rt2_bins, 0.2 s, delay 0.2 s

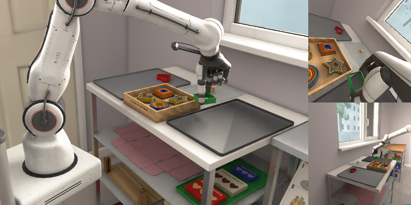R 594 -244 939, 1 0 -100, 96 28 1, 56, tips 21 15 177, 22 120 178, 9 63 93, -14 60 82, -31 58 75. Base. Camera -435 -804 1391, 72 57 -39, 63 -78 3

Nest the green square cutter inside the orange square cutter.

0 132 166 128 128 129 139 180 128 129 128 128 128 128 128 128 128 128 128 128 128 128 128 128 128 128
